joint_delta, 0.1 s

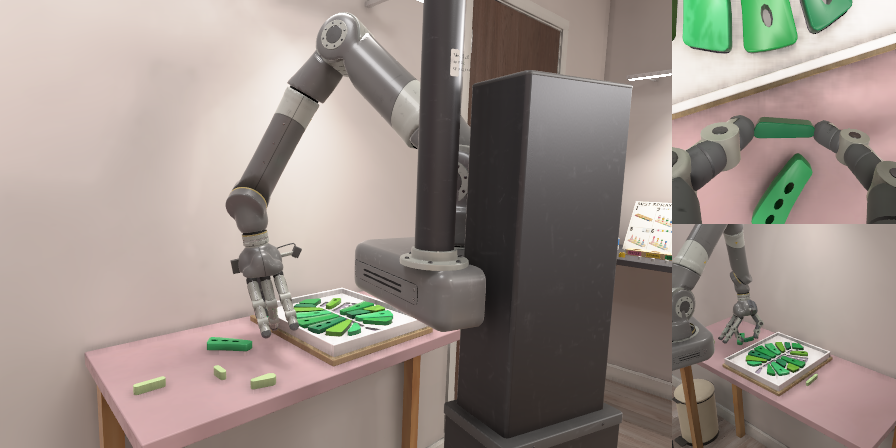R joints -22 40 17 114 -42 44 -125, 450 240 916, -2 -17 -98, -100 9 1, 49, tips 0 -37 176, 30 124 157, 0 35 179, -30 125 157. Torso joints 859. Base. Camera -535 515 1259, 91 -41 -12, -41 -91 1

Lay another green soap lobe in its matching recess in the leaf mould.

R530457509489547567512485t500505499i500503497m500492498r500504496 B500500500
